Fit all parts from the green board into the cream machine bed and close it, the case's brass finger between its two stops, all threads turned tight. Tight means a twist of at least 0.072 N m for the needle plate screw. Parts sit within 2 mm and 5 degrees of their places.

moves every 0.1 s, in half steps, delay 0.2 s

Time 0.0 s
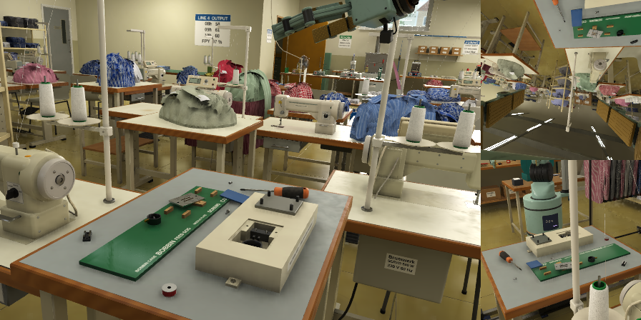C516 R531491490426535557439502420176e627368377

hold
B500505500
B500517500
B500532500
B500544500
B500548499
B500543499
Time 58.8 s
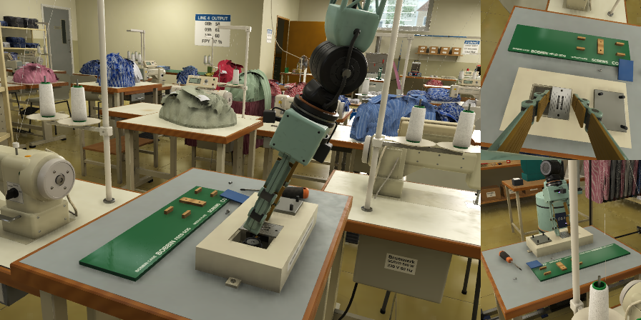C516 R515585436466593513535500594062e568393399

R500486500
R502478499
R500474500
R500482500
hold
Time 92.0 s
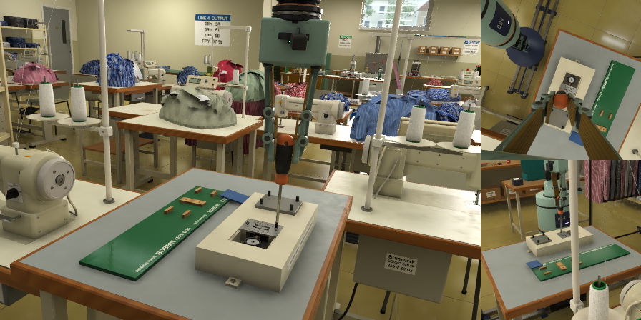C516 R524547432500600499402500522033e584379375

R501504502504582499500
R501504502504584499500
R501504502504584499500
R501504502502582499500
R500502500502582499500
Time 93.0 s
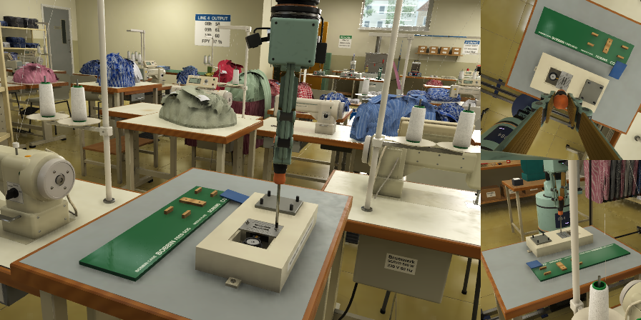C516 R523547432500600500519500598032e584379375

R500502500501582497500
R503502501499582498500
R503502501500582500500
R502502499499582498500
R500502500499580498500
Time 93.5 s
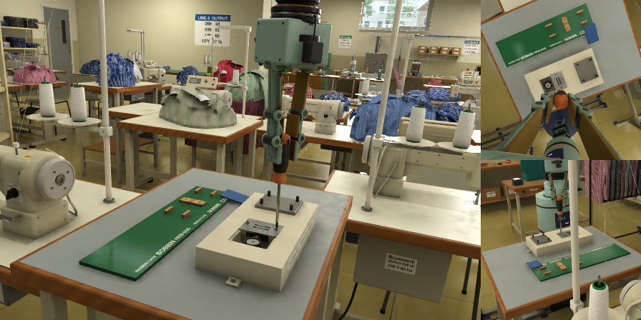C516 R523547433499600500582501557032e584379375

R500502500499582498500
R500502500499582498500
R500502500499582498500
R500502500497582499500
R502502499498582501500
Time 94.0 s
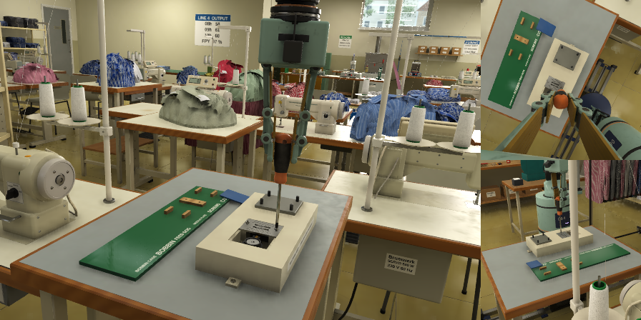C516 R523547433500600501599500484032e584379375

R502502499498582501500
R502502499498582501500
R500502500497582499500
R500502500497582499500
R500502500498582501500
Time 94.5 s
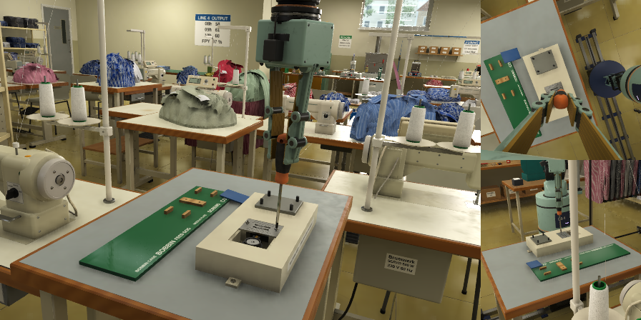C516 R524547433500600501559501420032e584379375

R502502499498582501500
R500502500498580501500
R499502498500580500500
R499502498500582500500
R500502500499564503500
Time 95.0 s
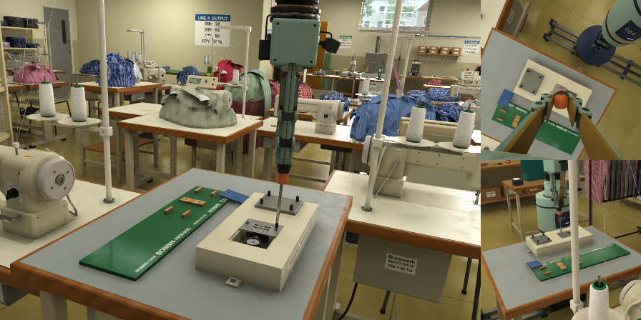C516 R524547433501600500487500401032e584379376

R501502502499530503500
R500502500
R497502499500500500500
hold
hold
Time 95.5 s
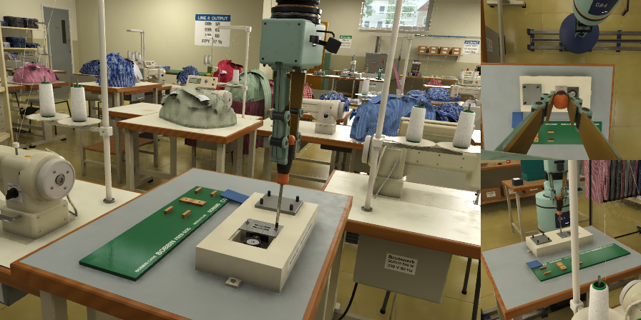C516 R524547433500600500452500412032e584379376

R503498501499486503500
R503494501498468501500
R501494502500446500500
R498498501500430500500
R498500501500422500500
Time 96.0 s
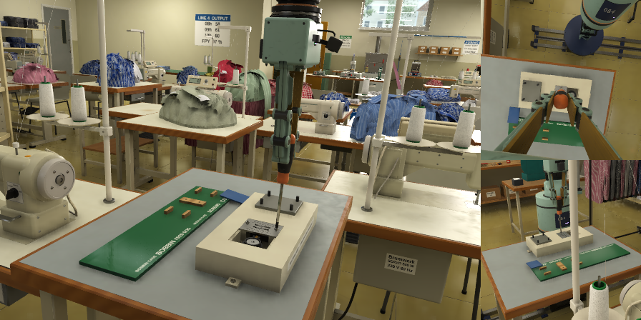C516 R524547433500600500467500406032e584379375

R498500501500420500500
R498498501500420500500
R498498501500420500500
R498500501500420500500
R498500501500420500500
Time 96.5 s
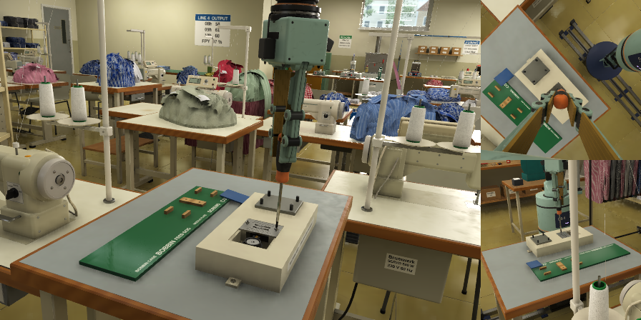C516 R524547433500600500538500408032e584379375

R497500499500420500500
R499498498500418500500
R499500498500418500500
R499500498500420500500
R497500499499420498500
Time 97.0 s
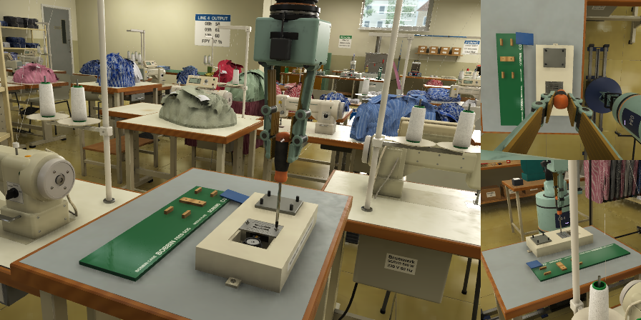C516 R523547433500600500592500460032e584379375

R499498498499420498500
R500500500500420500500
R500500500500418500500
R499500498500418500500
R499500498500420500500
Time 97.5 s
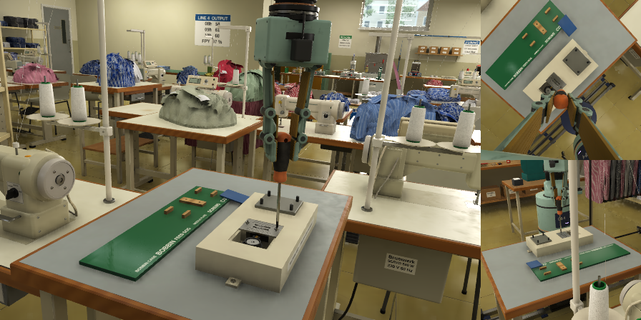C516 R523547433500600500594500534032e584379375

R501498497500420500500
R501498497500420500500
R501500497500420500500
R502500499500418500500
R502500499499418498500
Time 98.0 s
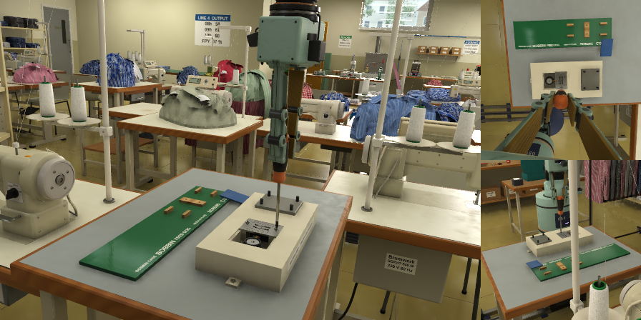C516 R523546432500600500545500589032e584378375

R502500499499420498500
R500500500500420500500
R502498499500420500500
R502498499500420500500
R502500499500420500500
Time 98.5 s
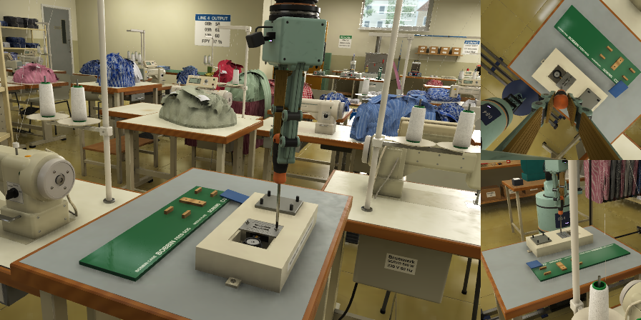C516 R523547432500600500471500596032e584379375

R503500501498418501500
R503502501498426501500
R501506502500444500500
R500508500
R500504500502526499500
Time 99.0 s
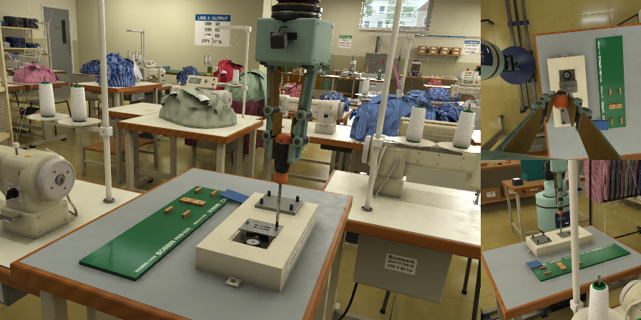C516 R524547432500600500415500553032e584378375

R499504498500568500500
R497504499500584500500
R497504499500584500500
R498504501500584500500
R500504500500584500500
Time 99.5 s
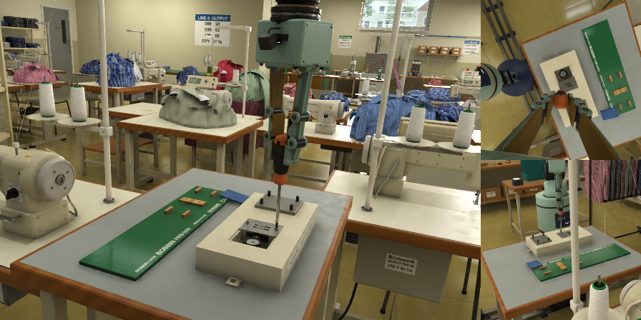C516 R524547432500600500443500582032e584379375

R500504500500584500500
R500504500500584500500
R498504501500586500500
R498504501500586500500
R498504501500584500500
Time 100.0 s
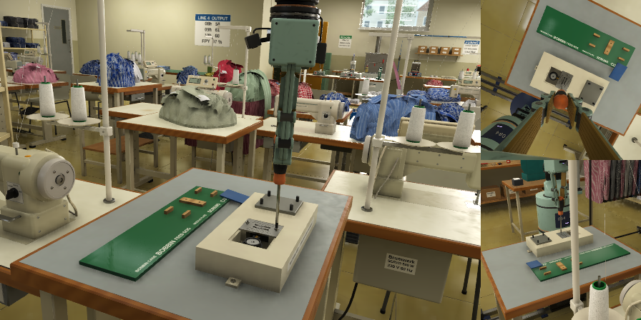C516 R523547432500600500516500599032e584379375

R501504502500584500500
R501504502500584500500
R501504502500586500500
R501504502500584500500
R501504502500584500500
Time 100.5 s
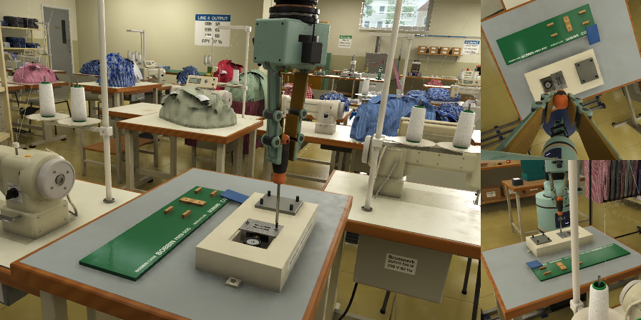C516 R523547433500600500581500559032e583379376

R501504502500586500500
R501504502500586500500
R501504502500584500500
R500504500500584500500
R500504500502586499500
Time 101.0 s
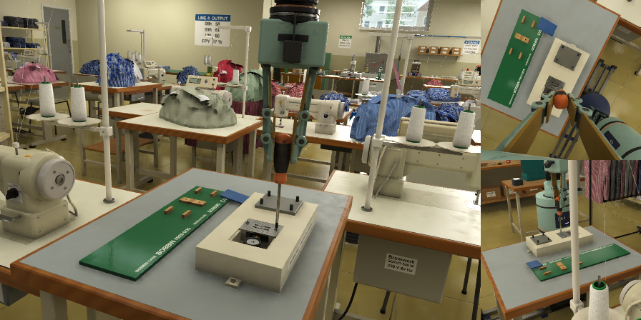C516 R523547433500600500599500486032e583379376

R501504502500586500500
R503504501500584500500
R503504501500584500500
R502504499500584500500
R502504499500584500500
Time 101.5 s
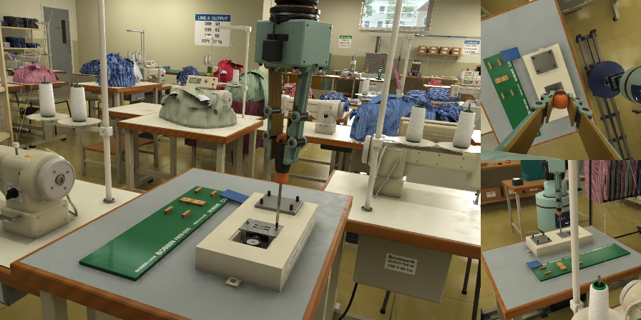C516 R524547433500600500561500421032e583379376

R502504499500584500500
R502504499500586500500
R502504499500586500500
R502504499500586500500
R502504499500566500500
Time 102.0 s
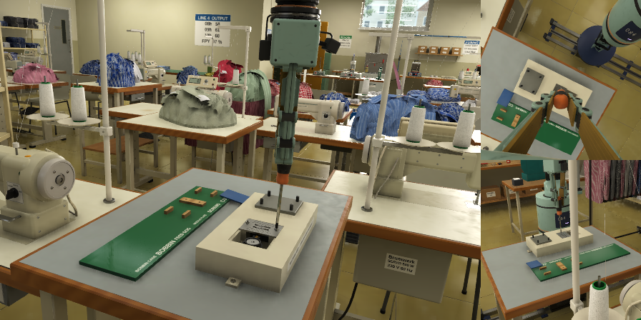C516 R524547433500600500487500401032e584379376

R500504500500532500500
hold
hold
R500498500500488500500
R500494500500472500500
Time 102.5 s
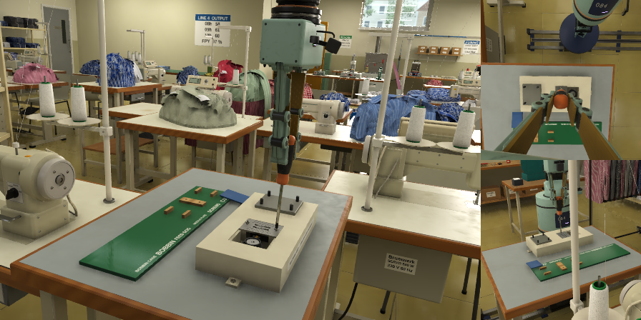C516 R524547433500600500452500412032e584379376

R500494500500448500500
R498498501500430500500
R499500503500422500500
R499500503500420500500
R498500501500418500500
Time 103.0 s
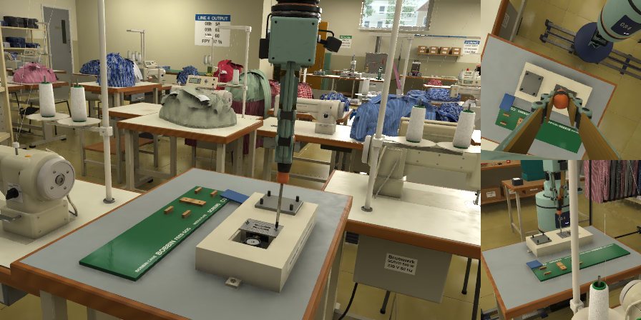C516 R524547433500600500494500400032e584379375

R497500499500420500500
R497498499500420500500
R500498500500420500500
R500500500500420500500
R498500501500420500500
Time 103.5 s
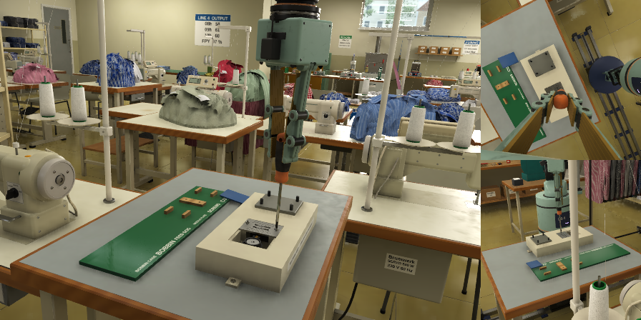C516 R523547433500600500564500424032e584379375

R497500499500420500500
R499500498499418498500
R499500498500418500500
R499500498500420500500
R499498498500420500500
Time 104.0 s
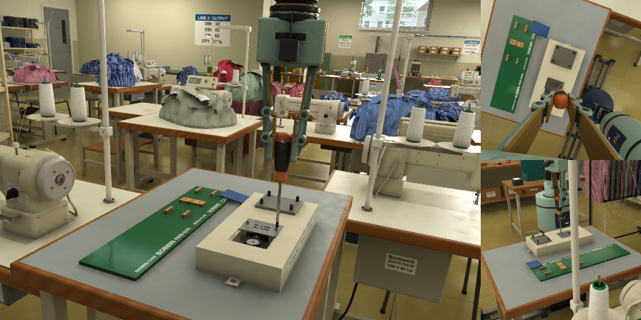C516 R523547433500600500599500489032e584379375

R499500498500420500500
R499500498500420500500
R499500498500418500500
R499498498499418498500
R502498499500420500500
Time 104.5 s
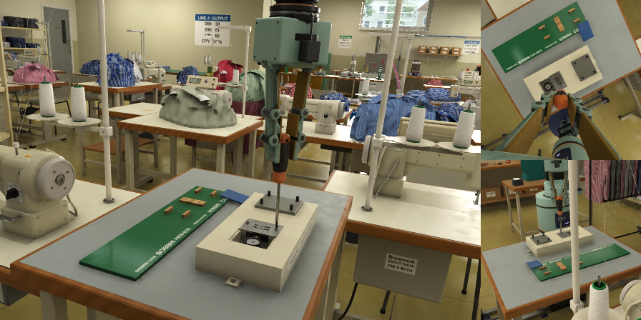C516 R523547433500600500580500560032e584379375

R502500499500420500500
R502500499500420500500
R499500498500420500500
R501500497500420500500
R502500499500418500500
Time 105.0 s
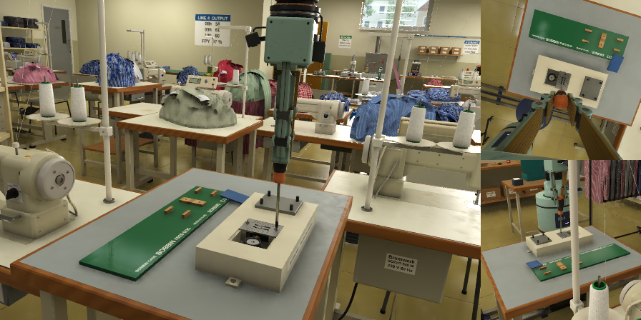C516 R523547432500600500516500599032e584379375

R502500499500418500500
R502498499500420500500
R503498501500420500500
R503500501500420500500
R503502501500426500500
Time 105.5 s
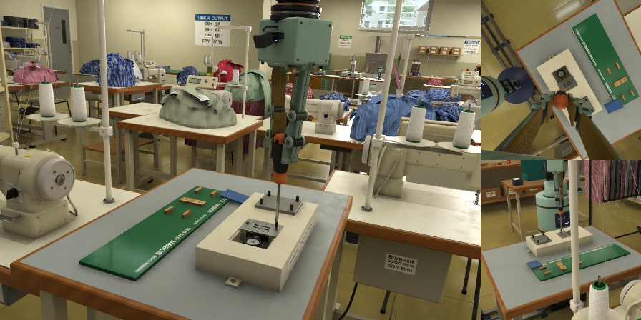C516 R524547432500600500443500582032e584378375

R502506499500442500500
R500506500500476500500
R500504500500528500500
R499502498500566500500
R497504499500582500500
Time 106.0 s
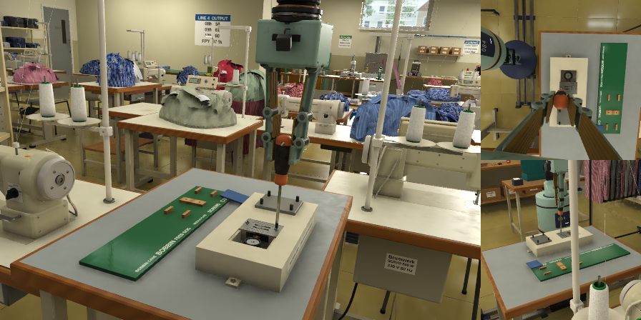C516 R524547432500600500413500549032e584379375

R498504501499584498500
R498504501499582498500
R498504501500582500500
R500504500500582500500
R498504501500584500500
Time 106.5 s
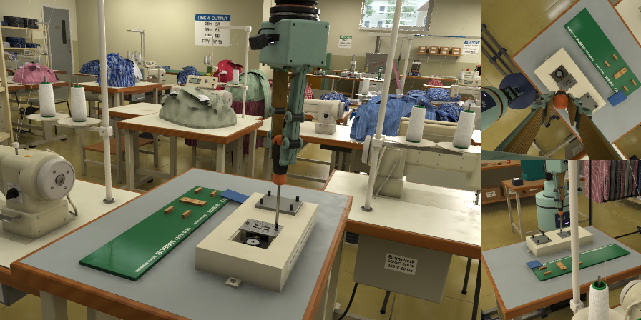C516 R523547432500600500470500595032e584379375

R498504501500584500500
R500504500500582500500
R501504502500582500500
R501504502500584500500
R499504503500584500500
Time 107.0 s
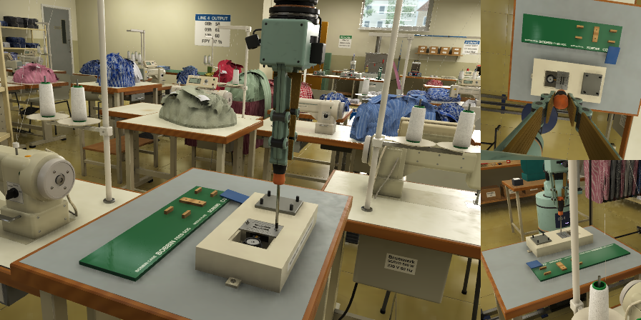C516 R523547432500600500544500590032e583379375

R499504503500582500500
R501504502500582500500
R501504502500582500500
R501504502500584500500
R501504502500584500500
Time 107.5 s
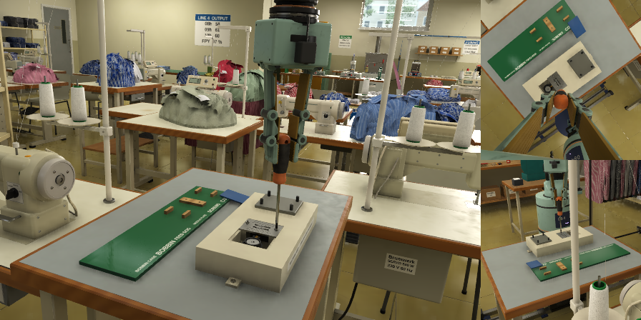C516 R523548433500600500594500534032e583379376

R501504502500582500500
R501504502500582500500
R501504502500584500500
R502504499500582500500
R502502499500582500500
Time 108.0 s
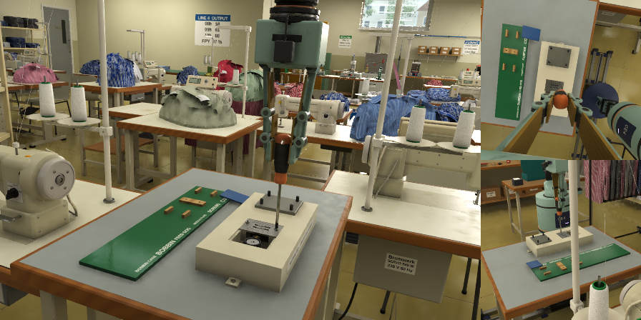C516 R523548433500600500591500458032e583379376

R503504501500584500500
R503504501500584500500
R502504499500570500500
R500504500499538498500
hold
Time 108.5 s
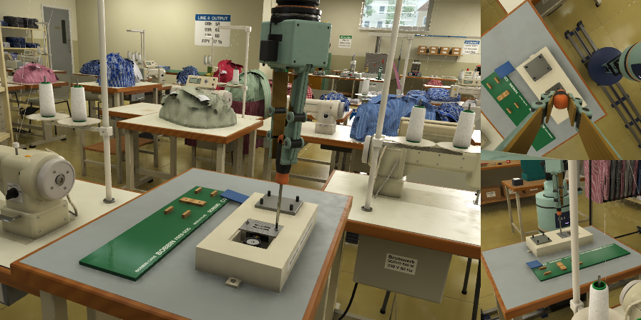C516 R524548433500600500537500407032e584379376

hold
hold
R500498500500486500500
R500494500500470500500
R500494500500448500500
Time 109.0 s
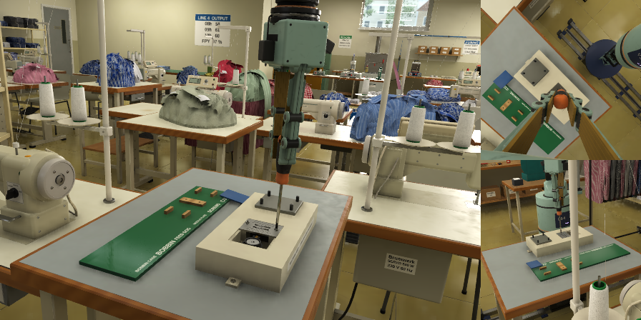C516 R524548433500600500528500404032e584379376

R498498501500428500500
R498500501500420500500
R498500501500420500500
R497498499500420500500
R497500499500418500500
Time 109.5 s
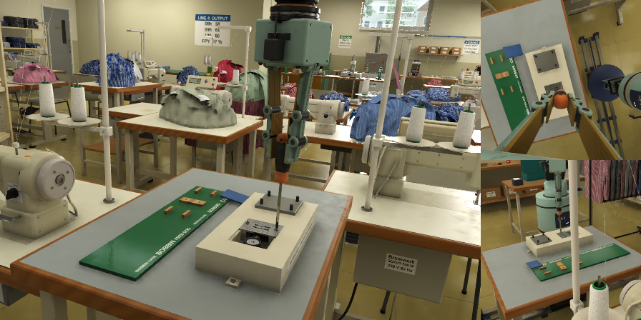C516 R524547433500600500577500436032e584379376

R499500498500418500500
R500500500500420500500
R499498498500420500500
R499498498500420500500
R499500498500420500500
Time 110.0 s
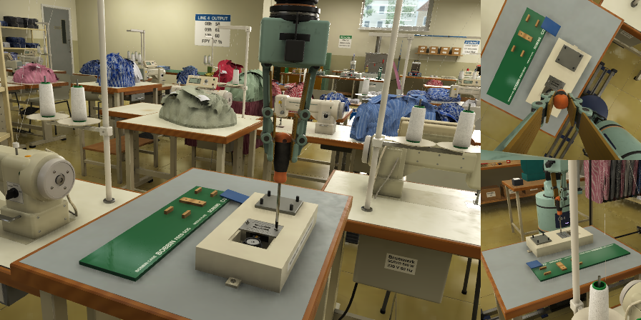C516 R523547433500600500600500507032e584379375

R499500498499420498500
R499500498499420498500
R499500498500418500500
R502500499500418500500
R502500499500420500500
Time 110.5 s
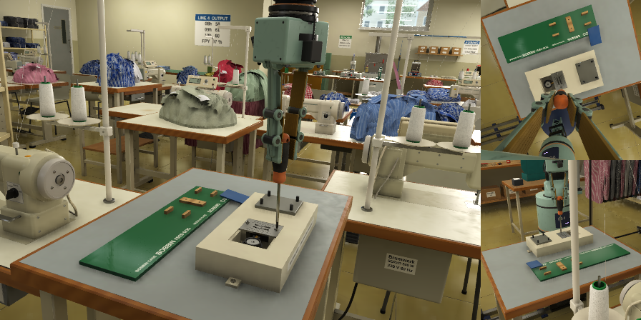C516 R523547432501600500568500573032e583379375

R501500497500420500500
R501500497500420500500
R501498497500420500500
R502498499500420500500
R502500499500418500500
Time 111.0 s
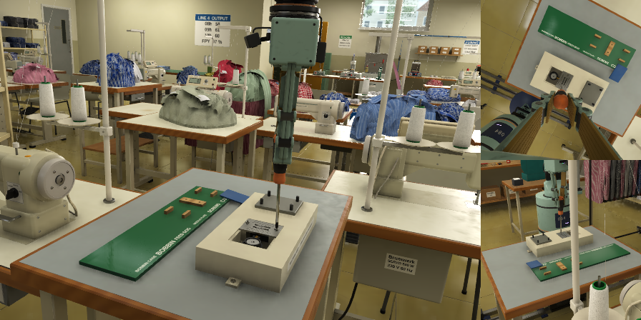C516 R523547432500600500499500600032e584379375

R503500501500418500500
R503500501500420500500
R502498499500420500500
R502500499500420500500
R502500499500420500500
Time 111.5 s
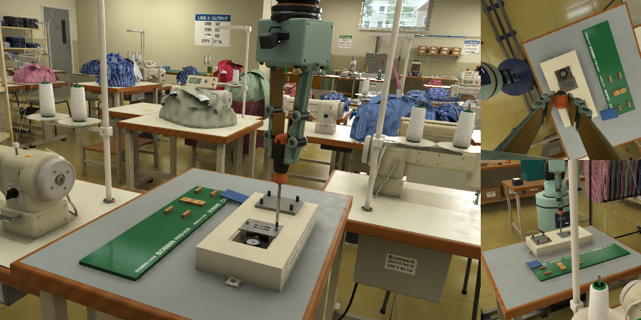C516 R524547432500600500430500571032e584378375

R503500501500418500500
R501498502500418500500
R501498502500420500500
R501502502500426500500
R501506502500442500500
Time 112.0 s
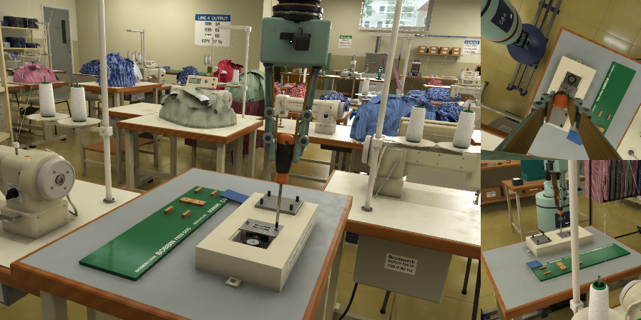C516 R524547432500600500400500503032e585378375

R501508502500476500500
R500504500500528500500
R499504498500568500500
R499504498500582500500
R499504498500584500500
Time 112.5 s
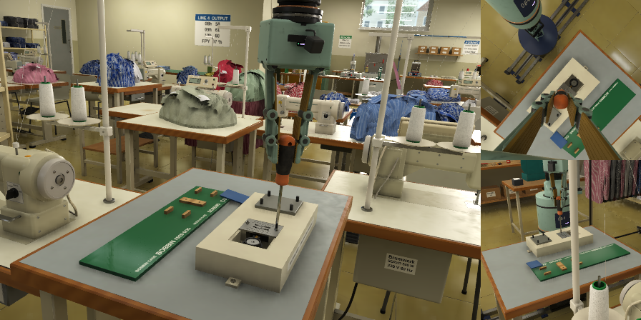C516 R524548432500600500401500487032e584379376

R499504498500584500500
R497504499500584500500
R497504499499584498500
R498504501500584500500
R498504501500584500500
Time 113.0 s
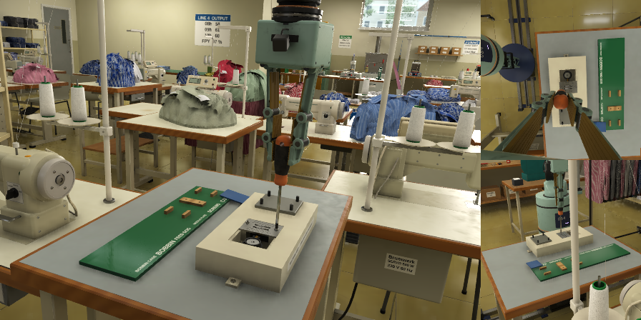C516 R524548432500600500420500560032e584378375

R498504501500584500500
R498504501500584500500
R498504501500582500500
R500504500501582502500
R498504501500584500500
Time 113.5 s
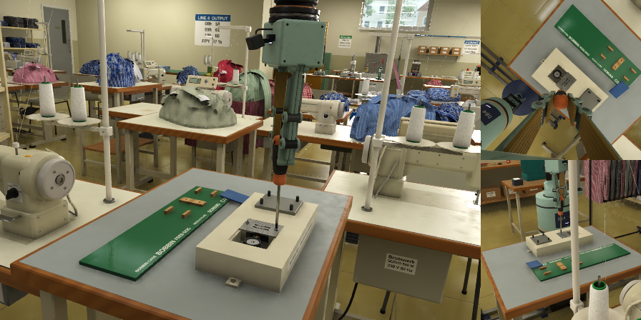C516 R523548432500600500485500599032e583379375

R498504501500584500500
R498504501500584500500
R499504503500584500500
R499504503500584500500
R499504503500584500500
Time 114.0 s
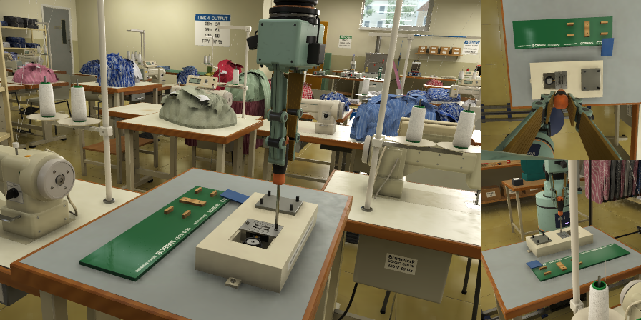C516 R523548432500600500558500581032e583379376

R501504502502584499500
R501504502502584499500
R501502502500584500500
R501502502500584500500
R503504501502584499500
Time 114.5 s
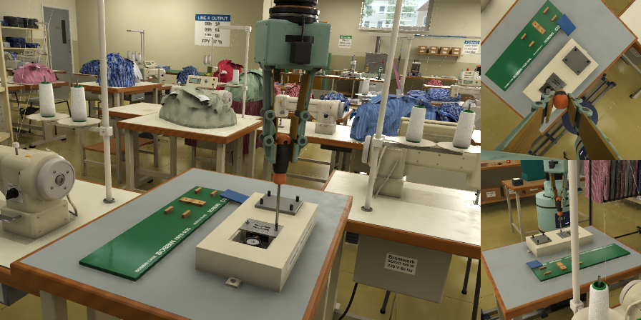C516 R523548433500600500599500517032e583379376

R501504502502582499500
R501502502500582500500
R503502501500584500500
R502502499500584500500
R502502499500582500500
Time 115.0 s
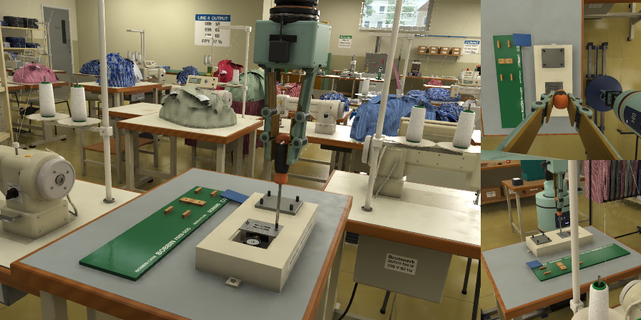C516 R523548433500600500582500443032e583379376

R502502499500582500500
R503502501500564500500
R500502500500532500500
hold
hold
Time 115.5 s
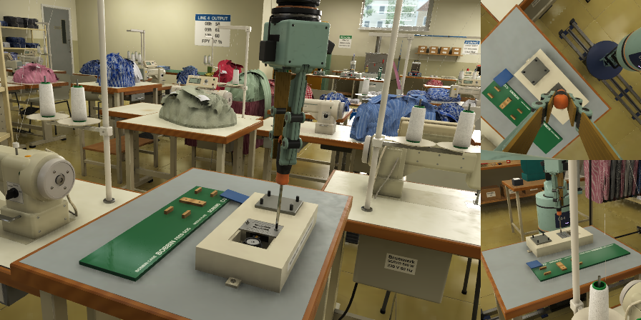C516 R524548433500600500528500404032e584379376

hold
R500498500500484500500
R500494500500468500500
R500494500500446500500
R498498501500428500500
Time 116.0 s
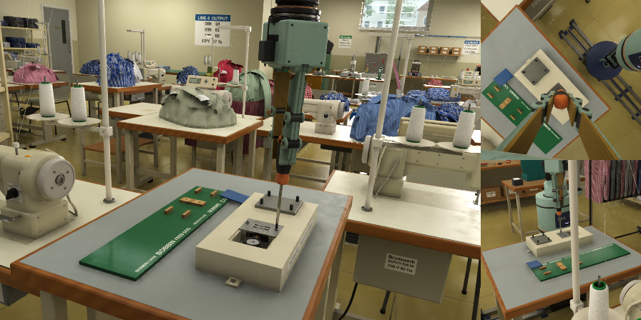C516 R524548433500600500534500406032e584379376

R498500501500420500500
R497500499500420500500
R499498498500420500500
R498500501500420500500
R498500501500420500500
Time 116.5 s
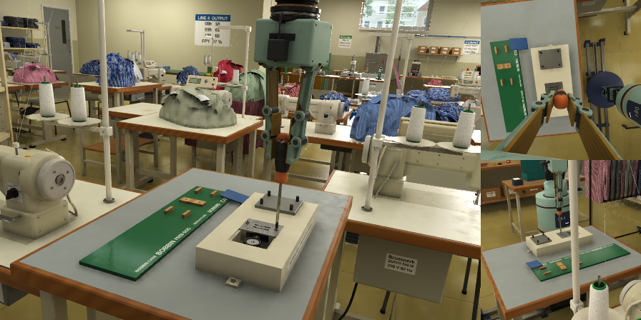C516 R523547433500600500586500448032e584379376

R499500498500420500500
R499498498499420498500
R499498498500420500500
R499500498500420500500
R499500498500418500500
